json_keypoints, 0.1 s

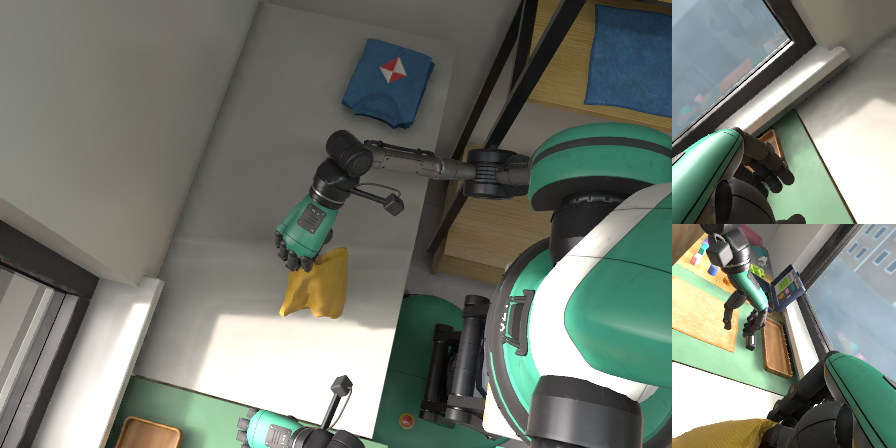R 405 -56 272, 9 23 -97, 35 90 25, 0, tips 16 36 125, 21 50 125, 4 49 126, -12 47 122, -27 49 109. L 405 215 161, 13 0 -99, -99 1 -13, 28, tips 15 -25 124, 21 -68 126, 4 -68 125, -12 -69 122, -27 -70 110. Base. Camera 295 177 1199, 8 -32 -94, -97 -24 0
{"right": {"points": [394.5, -83.8, 387.7, 401.5, -64.9, 269.0, 408.4, -46.8, 274.0], "thumb": [15.6, 36.1, 124.7], "index": [21.4, 49.7, 125.5], "middle": [4.5, 49.0, 126.3], "ring": [-12.2, 46.9, 122.0], "little": [-27.3, 48.9, 109.1]}, "left": {"points": [388.8, 215.2, 280.1, 381.0, 215.2, 157.9, 428.6, 214.5, 164.3], "thumb": [14.8, -25.3, 124.3], "index": [20.5, -68.2, 125.8], "middle": [4.1, -68.5, 125.5], "ring": [-12.3, -68.7, 121.6], "little": [-27.4, -70.5, 109.6]}, "base": [0.0, 0.0, 0.000]}

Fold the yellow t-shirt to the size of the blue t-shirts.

{"right": {"points": [394.5, -83.6, 388.0, 401.4, -64.8, 269.2, 408.4, -46.7, 274.2], "thumb": [21.6, 82.5, 96.0], "index": [17.3, 22.2, 109.8], "middle": [5.1, 34.2, 117.6], "ring": [-12.2, 46.7, 121.9], "little": [-27.1, 49.5, 109.1]}, "left": {"points": [388.8, 215.3, 280.0, 381.0, 215.3, 157.9, 428.5, 214.6, 164.3], "thumb": [15.4, -25.6, 124.7], "index": [20.5, -68.4, 125.8], "middle": [4.1, -68.7, 125.9], "ring": [-12.3, -68.8, 121.6], "little": [-27.4, -70.7, 109.6]}, "base": [8.8, -4.0, 0.000]}
